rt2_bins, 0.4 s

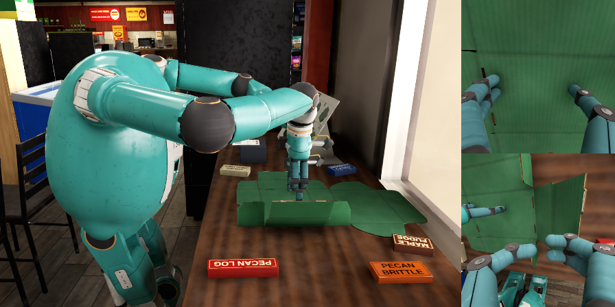R 469 -169 154, 1 21 -98, 0 -98 -21, 12, tips 0 -11 124, 12 18 127, -12 18 127. L 509 36 18, 1 -2 -100, 0 -100 2, 106, tips 0 56 146, 12 -66 145, -12 -67 145. Base. Camera 323 -1041 527, -2 95 -32, 100 2 -1

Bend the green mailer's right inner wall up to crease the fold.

0 128 126 127 128 128 128 169 128 125 129 128 126 129 128 124 129 128 128 128 128 128 128 35 128 128 128 128 128 128 128 128 128 128 128 128
